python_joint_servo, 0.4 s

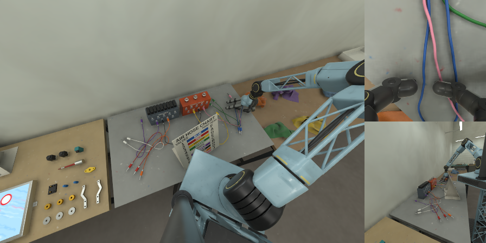R joints 28 56 36 104 -49 37 -57, 710 -4 3, 0 3 -100, -7 100 3, 22, tips 0 -24 157, 30 122 159, 0 21 159, -30 124 157. Torso joints 584. Camera -2 229 866, 42 19 -89, 40 -92 0
arm.servo_j([0.482, 0.970, 0.621, 1.821, -0.858, 0.645, -0.993])
arm.gripper.move(0.022)
arm.move_thumb(0.000, -0.024, 0.157)
arm.move_index(0.030, 0.122, 0.159)
arm.move_middle(0.000, 0.021, 0.159)
arm.move_ring(-0.030, 0.124, 0.157)
torso.move(0.584)

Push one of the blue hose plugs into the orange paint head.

arm.servo_j([0.483, 0.969, 0.620, 1.823, -0.859, 0.643, -0.993])
arm.gripper.move(0.015)
arm.move_thumb(0.000, -0.020, 0.158)
arm.move_index(0.030, 0.124, 0.157)
arm.move_middle(0.000, 0.017, 0.160)
